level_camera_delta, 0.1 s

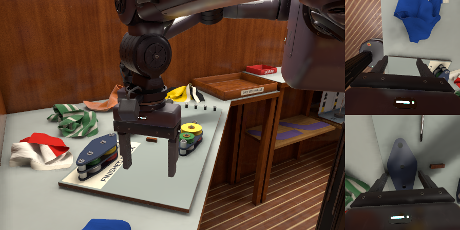R -135 376 878, 0 100 0, 96 0 -28, 88. L -43 269 420, 0 100 0, -96 0 28, 79. Base. Camera 416, 0 37 93, 100 0 0

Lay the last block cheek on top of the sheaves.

R501503500500500500500 L500500500 B500500500
